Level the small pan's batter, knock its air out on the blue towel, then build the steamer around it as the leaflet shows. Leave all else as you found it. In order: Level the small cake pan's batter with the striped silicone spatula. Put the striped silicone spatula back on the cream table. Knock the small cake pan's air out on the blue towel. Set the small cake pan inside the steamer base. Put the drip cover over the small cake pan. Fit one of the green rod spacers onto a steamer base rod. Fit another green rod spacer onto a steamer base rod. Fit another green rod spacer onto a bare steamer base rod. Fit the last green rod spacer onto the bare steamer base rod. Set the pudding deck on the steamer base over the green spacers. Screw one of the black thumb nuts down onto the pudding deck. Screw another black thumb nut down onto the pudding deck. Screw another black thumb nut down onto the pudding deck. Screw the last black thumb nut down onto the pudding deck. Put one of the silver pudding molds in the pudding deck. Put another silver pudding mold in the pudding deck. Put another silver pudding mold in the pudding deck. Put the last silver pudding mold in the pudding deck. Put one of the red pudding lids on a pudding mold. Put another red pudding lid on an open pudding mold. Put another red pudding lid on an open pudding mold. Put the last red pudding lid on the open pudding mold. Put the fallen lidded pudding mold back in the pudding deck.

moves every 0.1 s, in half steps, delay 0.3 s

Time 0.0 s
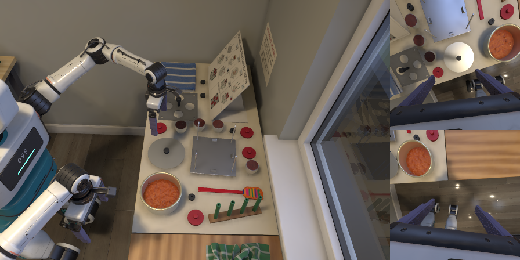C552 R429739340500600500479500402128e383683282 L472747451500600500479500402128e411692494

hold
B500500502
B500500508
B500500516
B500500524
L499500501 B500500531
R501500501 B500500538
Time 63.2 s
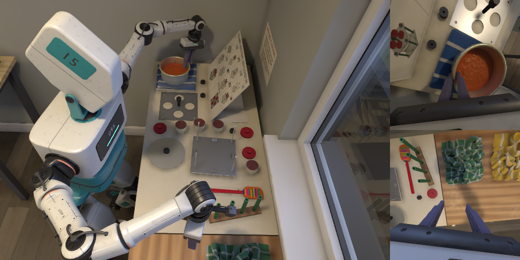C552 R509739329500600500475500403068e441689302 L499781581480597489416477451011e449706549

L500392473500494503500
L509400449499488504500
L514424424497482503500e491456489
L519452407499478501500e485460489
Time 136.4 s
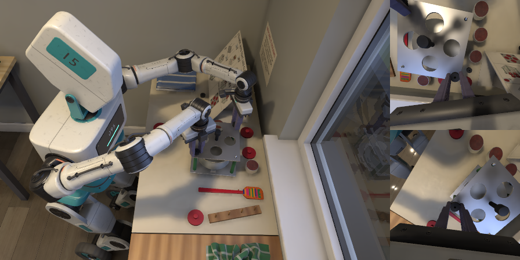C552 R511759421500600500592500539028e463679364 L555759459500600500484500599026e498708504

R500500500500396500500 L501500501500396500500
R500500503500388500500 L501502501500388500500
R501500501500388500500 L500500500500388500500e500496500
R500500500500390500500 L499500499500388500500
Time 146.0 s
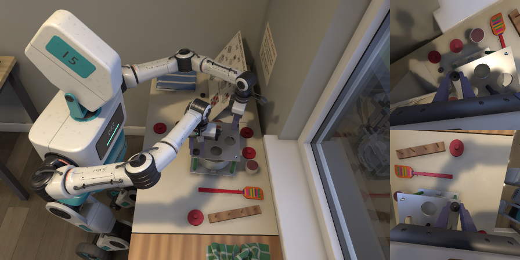C552 R511760421500600500401500510028e469691358 L555760459499600501467500406027e498708504

R499500499500612500500 L501500493497614500500
R499500499500614500500 L501500493497612500500
R499500499500612500500 L500500492499612501500
R499500499500612500500 L500500492499612501500
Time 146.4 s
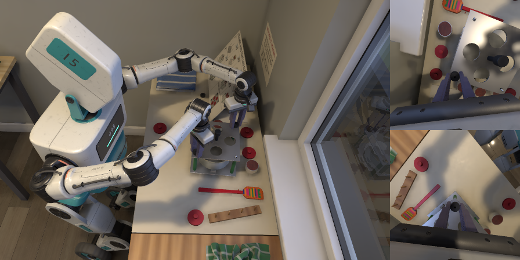C552 R511760421500600500441500581028e468688360 L555760459500600501408500461027e498708504

R499500499500612500500 L498500493499612501500
R499500499500604500500 L498500493499606501500e501498499
R499500499500566500500 L497500492499566501500
R499500499500524500500 L495500493499524501500
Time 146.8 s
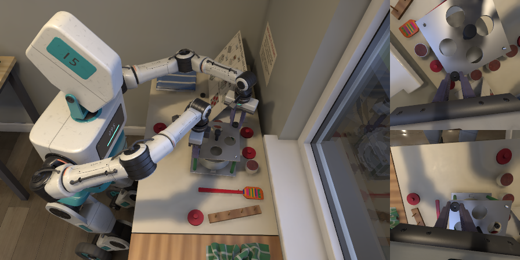C552 R511760421500600500521500598028e466684361 L555760459500600501410500543027e498709504

hold
hold
R499500499500546500500 L495500493499546501500
R499500499500592500510 L495500493499594501510
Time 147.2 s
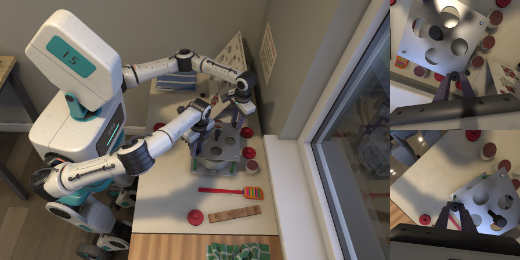C552 R511760421500600500573500568028e465681363 L556760459501600501450500587027e498708505

R499500499500610500507 L497500495499612501507e500494497
R499500499500596500500e485484516 L496500496500596503500
R499500499500520500500 L496500496500518503500
R503498500500436500500 L499500499500436500500
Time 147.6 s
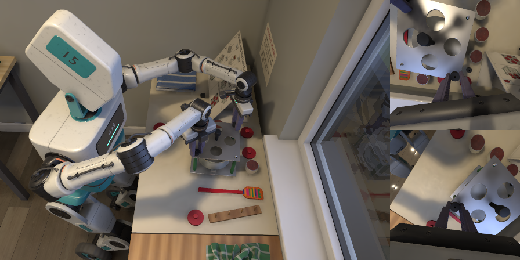C552 R511760421500600500592500540028e464679363 L556760459501600500482500598027e498709504

R503500500500396500500 L500502500500396500500
R500500500500388500500 L500500500500388500500
R499500501500388500500 L500498500500388500500
R500500500500388500500 L500500500500388500500
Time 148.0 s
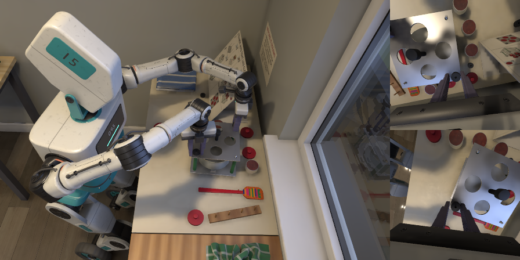C552 R511760421500600500597500525035e463679365 L555760458500600500498500600034e498708504

R501500499501388499500 L500500500500388500500e500496500
R500500500500388500500 L500500500500388500500
R500500500500388500500 L500500500500390500500
R500502500500388500500 L500502500500390500500e500498500
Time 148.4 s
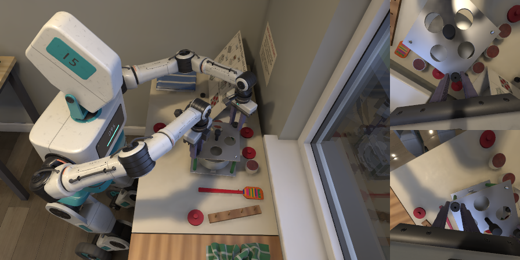C552 R511760421500600500546500589035e466683362 L555760458500600500424500565034e498709504

R501500499500390500500 L500500500500388500500
R500500500500390500500 L500498500500388500500
R500500503500388500500 L499500501500388500500
R500500500500388500500 L500502500499388501500e499494501
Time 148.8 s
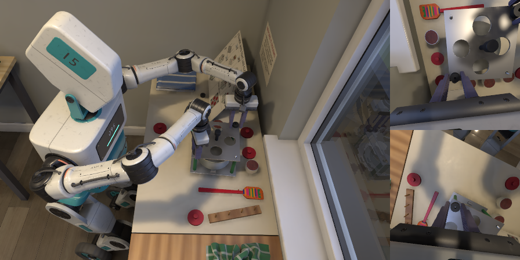C552 R511760421500600500465500594035e468687359 L555760458500600500401500488034e498708504

R500500500500388500500 L500500500499388501500
R500500500500388500500 L500498500501388501500
R500500500500388500500 L500500500501388501500
R500500500500390500500e503508500 L500500500500388500500
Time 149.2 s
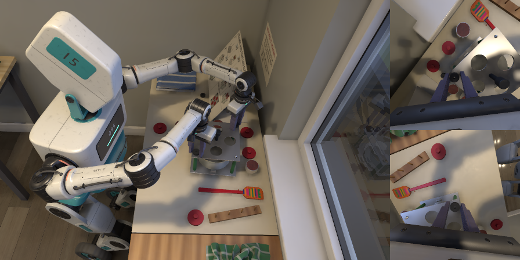C552 R511760421500600500407500537035e469691358 L555760458500600500443500418034e498708504

R500500500499390501500 L500500500500388500500
R499500501499388501500 L500500500500390500500e499496501
R500502500500388500500 L500502500500390500500
R501500499500388500465 L500500500500388500465
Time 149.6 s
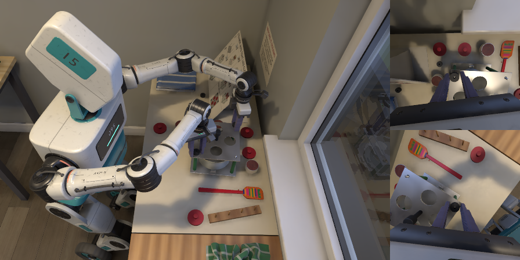C552 R511760420500600500410500456035e470694357 L555760458500600500523500403034e498708504

R500500500500388500500 L499500499500388500500
R499500501500404500500 L499500499500404500500e499494501
R500500500500482500500 L500500500500482500500
R500500497500564500500 L500500500500564500500
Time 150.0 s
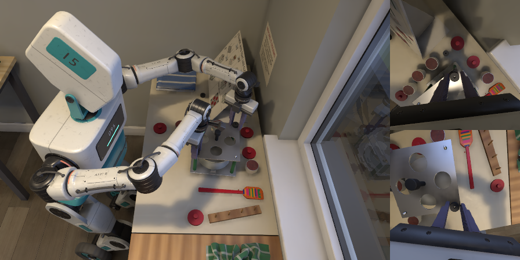C552 R511760421500600500463500407035e471696357 L555760458500600500582500442034e498708504

R500500497500604500500 L500500500500604500500
R500500497500612500500 L501500501500612500500
R500500497500614500500e496482504 L503500500500612500500e501498501
R500500497500614500500 L503500500500612500500
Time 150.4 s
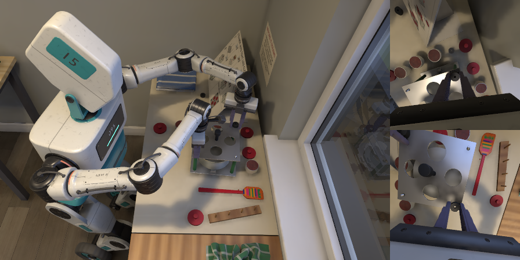C552 R511760421500600500499500400028e471697357 L555760458500600500597500475028e498708504

R500500497500614500500 L503500500500612500500
R500500497500614500500 L504500498500612500500
R500500497500612500500 L504500498499612499500e499496501
R500500497500612500500 L504500496499612499500
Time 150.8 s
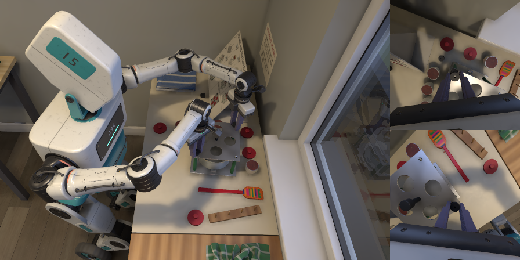C552 R511760421500600500426500433028e470694358 L555760458500600500548500412028e498708504

R500500497500614500500 L504500496499612499500
R500500497500614500500 L503500494497612500500
R500500497500612500500e492476506 L503500494497612500500e503496500
R500500497500612500500 L503500494497612500500
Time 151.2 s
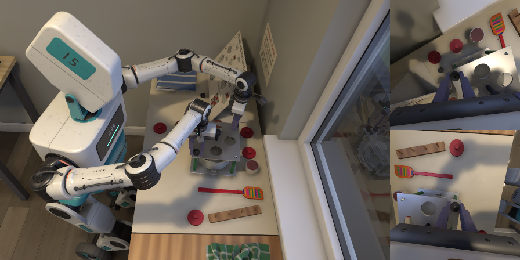C552 R511760421500600500402500520028e469692358 L555760459500600501457500410028e498708504

R499500499500614500500 L501500493497612500500
R499500499500614500500 L501500493497612500500
R499500499500614500500 L500500492499614501500e501496496
R499500499500612500500 L500500492499614501500
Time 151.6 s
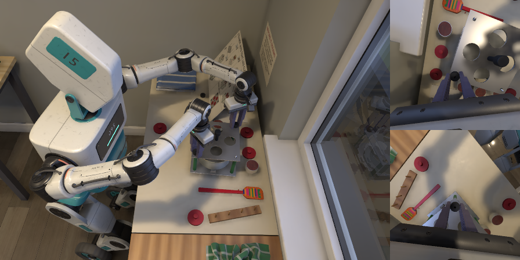C552 R511760421500600500449500586028e468688359 L555760459500600501404500471028e498708504

R499500499500612500500 L498500493499612501500
R499500499500612500500 L498500493499612501500
R499500499500612500500 L495500493499614501500
R499500499500612500510 L495500493499614501510e501496499
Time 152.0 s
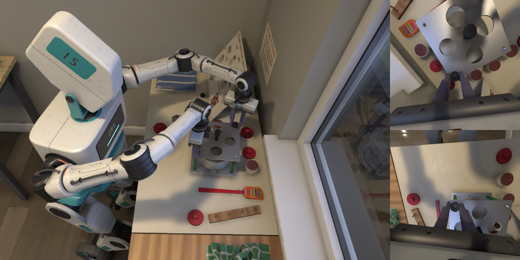C552 R511760421500600500531500595028e466684361 L555760459500600501415500552028e498708504

R499500499500612500507 L497500495499612501507e500494500
R500500497500596500500 L496500496500598503500
R500500497500518500500 L496500496500520503500
R500498500500436500500 L499500499499436501500
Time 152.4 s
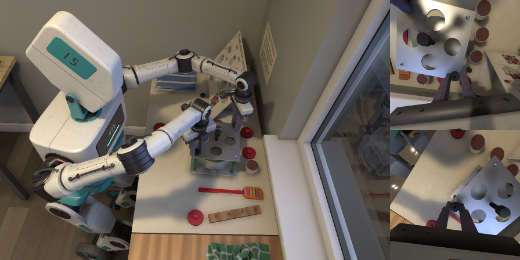C552 R511760421500600500587500549028e464680363 L556760459501600500471500596028e498708504

R501498501500396500500 L500500500500396500500
R500500500500388500500 L501500501500388500500e500496500
R500500500501388499500 L500500500500388500500
R500500500501388499500 L500498500500388500500
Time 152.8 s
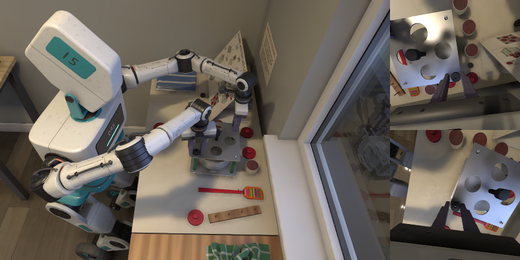C552 R511760420500600500597500525035e464679364 L555760458500600500499500600035e498709504

R500500500500388500500 L500500500500388500500
R500502500500396500500e505512497 L500500500500396500500e500496500
R500502500500436500500 L500500500501434501500
R500498500500476500500
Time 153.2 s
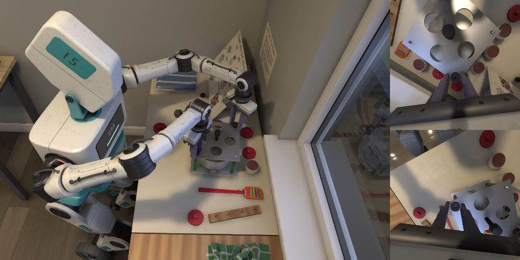C552 R511760421500600500546500589035e466684361 L555760458500600500425500566035e498709504

hold
L500502500500500500500
hold
hold
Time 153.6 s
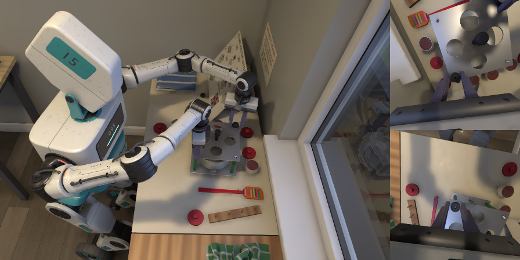C552 R511760420500600500498500600035e467685360 L555760458500600500402500521035e498708504

R500500500500454500500 L500500500500454500500
R500500500500408500500 L500500500500408500500
R500502500500390500500 L500500500500390500500e499496501
R500502500500388500500 L500500500500388500500
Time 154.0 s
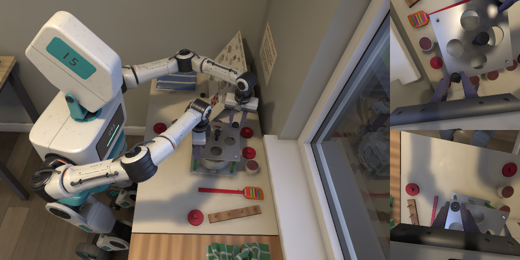C552 R511760421500600500498500600035e467685360 L555760458500600500402500521035e498708504

R500500500500388500500 L500498500500388500500
R500500500500390500500 L500500500500388500500
R500500500500390500500 L500500500500388500500e500496500
R500500500500388500500 L500500500500388500500
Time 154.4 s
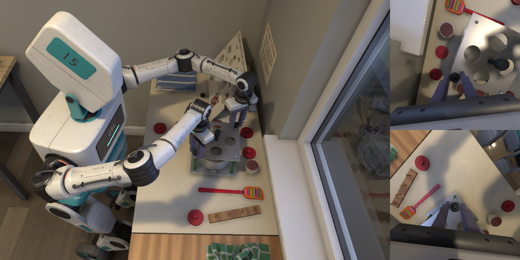C552 R511760421500600500430500571035e468689359 L555760458500600500414500448035e498708504

R500500500500388500500 L499500501500388500500
R500500500500388500500 L499500501500390500500
R501500499500388500500 L500500500500390500500e501496499
R500500500500388500500 L500500500499388501500
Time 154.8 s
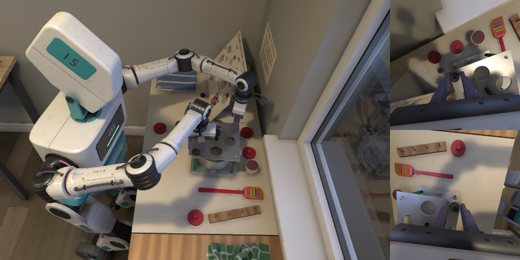C552 R511760421500600500400500496035e469693358 L555760458500600500481500402035e498708504

R500500500500388500500 L500500500499388501500
R500500500500388500465 L500500500500388500465
R500500500500390500500 L499500499500388500500e500494500
R499500501500404500500e502500504 L499500499500404500500
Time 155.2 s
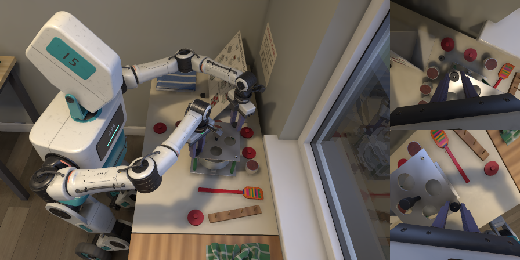C552 R511760421500600500436500423035e470696357 L555760458500600500560500420035e498708504

R500500500499482499500 L501500501500482500500
R500500497499564499500 L500500500500564500500
R500500497499604501500 L500500500500604500500
R500500497499612501500 L500500500500612500500
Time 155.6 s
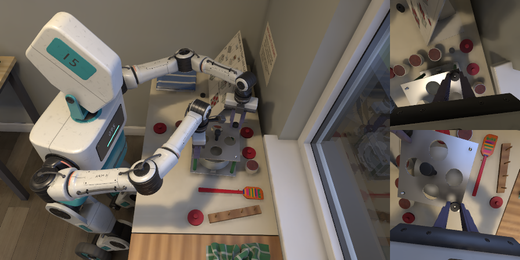C552 R511760421500600501510501401028e471698357 L555760458500600500599500487026e498707504

R500500497500614500500 L503500500500612500500
R500500497500614500500 L503500500500612500500
R500500497499612501500 L503500500500612500500e500496500
R499500499499612501500 L504500498500612500500
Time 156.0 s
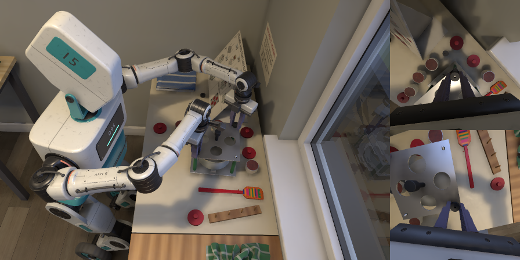C552 R511760421500600500450500413028e470696357 L555760458500600500572500431026e498708504

R499500499500612500500 L503500497500612500500
R500500497500612500500 L504500496500612500500
R500500497500612500500 L504500496499612499500e499496499
R499500499500612500500e492484506 L504500496499612499500
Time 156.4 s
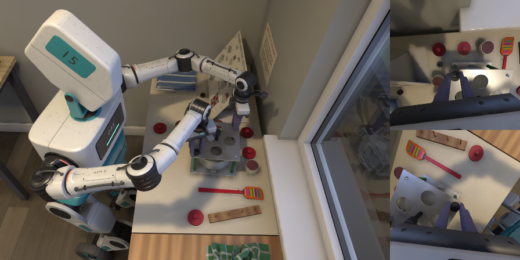C552 R511760421500600500402500480028e470693358 L555760459500600500497500400026e498708505

R499500499500612500500 L503500494499612499500
R499500499500612500500 L503500494497612500500
R500500497500612500500 L501500493497612500500
R500500497500612500500 L501500493497612500500
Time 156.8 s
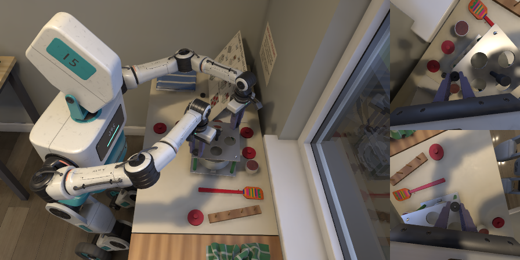C552 R511760421500600500419500559028e469691359 L555760459500600501424500435026e498708504

R499500499500612500500 L500500492497612500500
R499500499500612500500 L500500492499612501500e501496496
R499500499500612500500e491478510 L498500493499612501500
R499500499500612500500 L498500493499614501500
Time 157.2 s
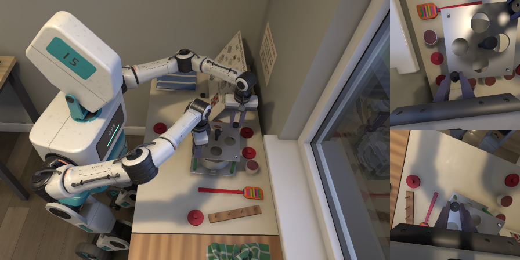C552 R511760421500600500490500599028e467687360 L555760459500600501401500513026e498709504

R499500499500612500500 L497500495499614501500
R500500497500612500510 L497500495499612501510
R500500497500612500507 L497500495499612501509e501498499
R500500497500596500500 L496500496500598503500
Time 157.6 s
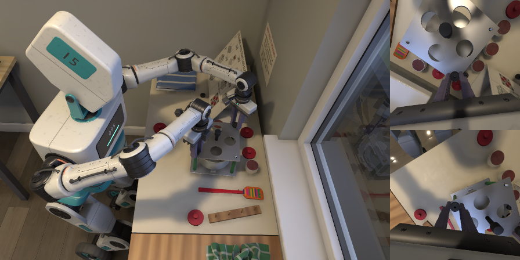C552 R511760421500600500567500574028e466683362 L556760459501600501443500582026e498708504

R500500497500518500500 L499500499499520501500
R500500497500436500500 L499500499500434500500
R500500500500396500500 L500500500500394500500e500496500
R500500503500388500500 L500500500500388500500
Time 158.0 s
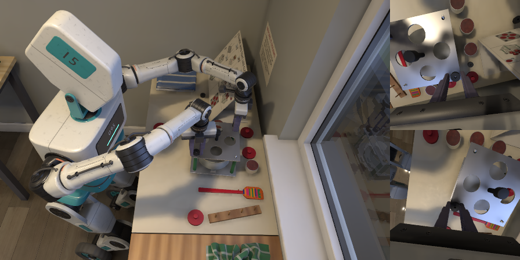C552 R511760421500600500600500504029e464679364 L555760458500600500520500598036e498708504

R501500501500388500500 L501498501500388500500
R500500500501388499500e507512490 L500500500500388500500
R500500500500388500500 L499502499500388500500
R500498500500388500500 L500500500500390500500e500496500
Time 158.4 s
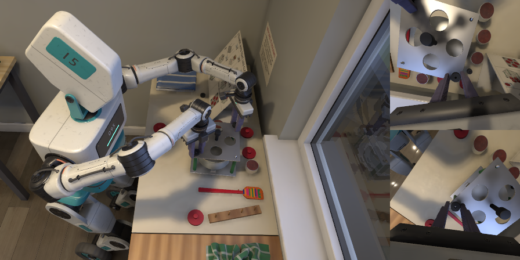C552 R511760420500600500585500553035e465682362 L555760458500600500467500595035e498708504

R499500501500388500500 L501500501501390501500
R500500500500390500500 L500500500500388500500
R500502500500390500500 L499500499500388500500
R500500500500388500500 L500500500500388500500e500498500
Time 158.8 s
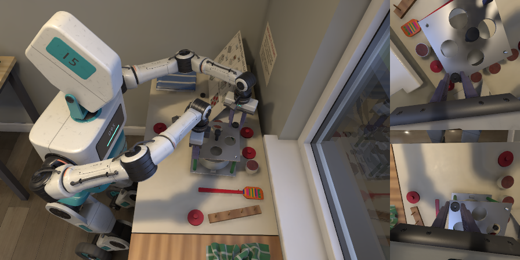C552 R511760421500600500506500600035e467686360 L555760458500600500404500529035e498709504

R500500500500388500500 L500500500500388500500
R500500500500388500500 L500500500500388500500
R500502500500388500500 L500500500499388501500e500496500
R500500500500388500500 L500500500500388500500
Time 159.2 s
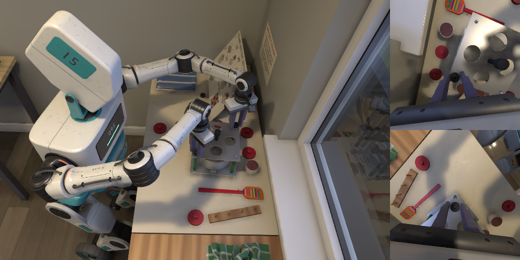C552 R511760421500600500430500571035e469689359 L555760458500600500414500449035e498709504

R500500500499388501500 L500500500500388500500
R500500500499390501465 L500500500500390500465
R500500500500390500500 L501500501500388500500e499496499
R500500500500396500500e500510497 L500500500500396500500
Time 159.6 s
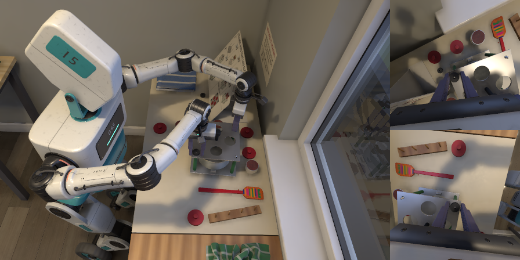C552 R511760421501600500400501506035e470693357 L555760458500600500471500404035e498708504

R500500500500434500500 L500498500500434500500
R500500500500476500500 L500500500
R499502499
hold
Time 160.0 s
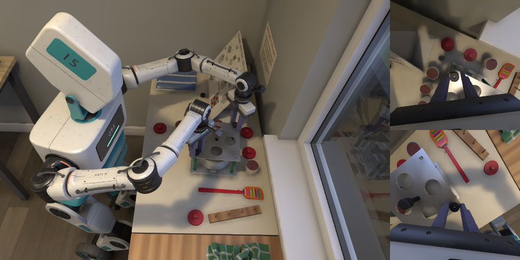C552 R511760420500600500428500431035e470696357 L555760458500600500551500414035e498708504

hold
hold
R499502499499548501500 L500500497500546500500
R499502499500594500500 L500500497499592501500
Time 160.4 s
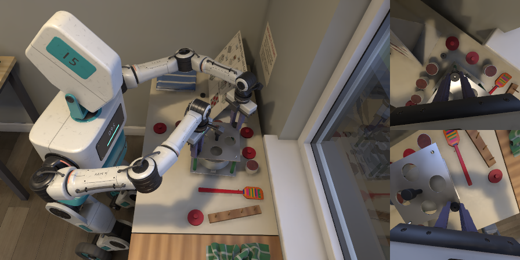C552 R511760421500600500443500418028e470696357 L555760458500600500567500425027e498707504

R499502499500610500500 L500500497499612501500
R499502499500612500500 L500500497499614499500
R499502499500612500500 L500500497499614499500
R500502500500612500500 L500500497499612501500e500496497
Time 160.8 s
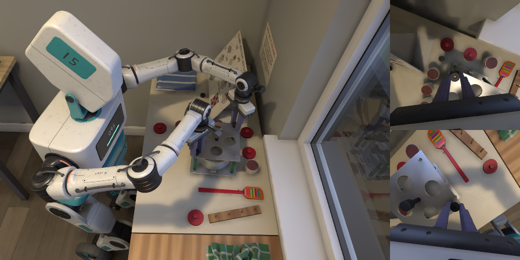C552 R511760421500600500419500442028e470695357 L555760458500600500539500408027e498708504

R500502500500612500500e493482505 L500500497499612501500
R500502500500614500500 L501500496499614501500
R500502500500614500500 L501500496497614500500
R500500500501610499500 L501500496497608500500
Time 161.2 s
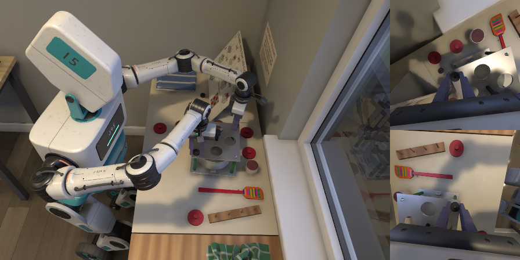C552 R511760421500600500402500521028e469693358 L555760459500600500458500409027e498708504

R501500499501582499500 L498500496497582500500
R501500499500554500500 L498500496500556500500
R500500500500494500500 L500500500500494500500
hold
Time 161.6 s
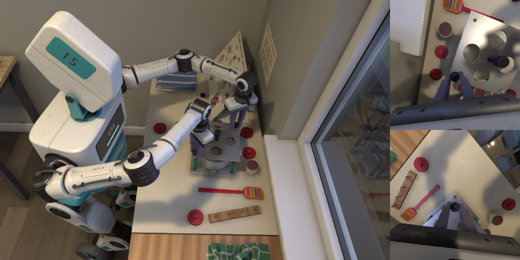C552 R511760421500600500449500586027e468689359 L555760459500600500405500469027e498708504

hold
L500500500
hold
L500500500500504500500
